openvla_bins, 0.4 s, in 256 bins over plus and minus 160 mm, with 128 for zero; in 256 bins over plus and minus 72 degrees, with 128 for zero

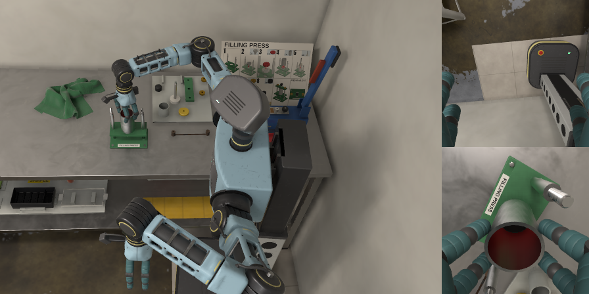R -374 -133 1723, -10 63 77, -55 -68 48, 44, tips 20 -31 130, 19 30 131, -19 29 131, -19 -30 131. L -204 290 1107, -10 62 78, 2 -78 63, 112, tips 19 66 131, 19 -66 131, -19 -66 131, -19 66 131. Base. Camera 1450, 10 -62 -78

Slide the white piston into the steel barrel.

128 128 128 128 128 128 125 127 126 129 128 130 128 128 131 128 128 125 128 128 128 128 128 128 128 255 128 128 128 128 128 128 128 128 128 128 128 128 128 128 128
